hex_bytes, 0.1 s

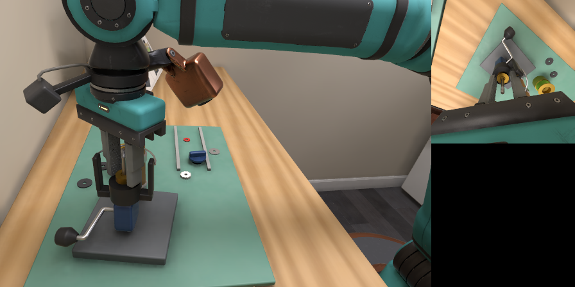R -101 260 330, 0 100 0, -85 0 53, 29. Base. Camera 408, 6 52 85, 99 -11 0

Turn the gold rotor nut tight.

8048058047F97FC56DBBE800800800
